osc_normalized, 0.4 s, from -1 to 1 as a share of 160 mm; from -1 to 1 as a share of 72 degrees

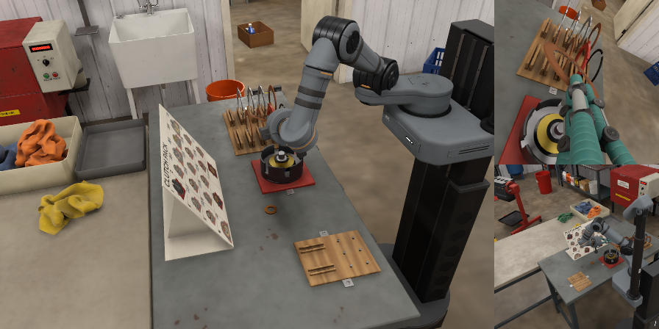R 507 -100 1096, -1 -91 -40, -37 -37 85, 7. Base. Camera 771 960 1753, -13 -79 -60, -98 21 -6

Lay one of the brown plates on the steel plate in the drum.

[-0.145, 0.341, -0.387, -0.130, 0.242, 0.086, 1.00, 0.000, 0.000, 0.000]
